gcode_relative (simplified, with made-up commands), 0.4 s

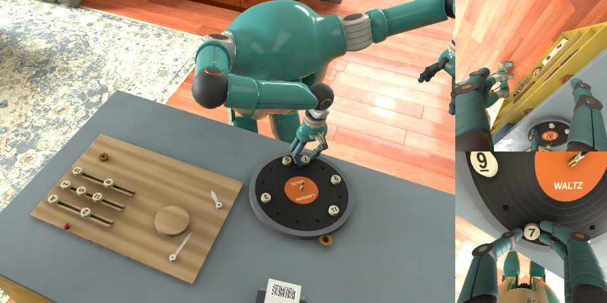R 403 -30 43, 5 -3 -100, 8 -100 3, 26, tips 0 -22 145, 12 22 147, -12 20 146. L 370 382 186, 0 0 -100, 100 -2 0, 126, tips 0 75 145, 12 -74 147, -12 -74 146. Base. Camera 1119 -456 986, -64 16 -75, 24 97 0

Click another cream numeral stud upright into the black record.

T1 G91 G1 X0.1 Y1.9 Z11.5 A2.3 B2.3 C0.0 S27.8
